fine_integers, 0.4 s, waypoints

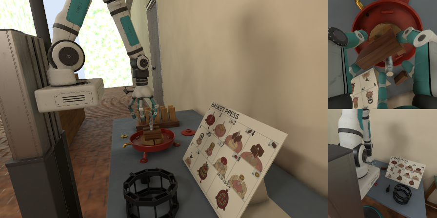R 350 114 193, 0 0 -100, 100 0 0, 85, tips 0 -53 147, 48 -15 147, 29 39 146, -29 40 147, -49 -15 147. Base. Camera 257 -853 470, 19 95 -26, 97 -21 -7
35025,11388,19307,22228,22169,-70,8499,0,-5330,14678,4824,-1514,14692,2893,3935,14645,-2883,4004,14662,-4864,-1455,14701,0,0,0

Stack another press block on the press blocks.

34967,11349,18860,22127,22262,-112,8476,0,-5317,14677,3401,-1414,14399,2893,3918,14696,-2938,4014,14693,-3449,-1352,14420,-10,-2,0
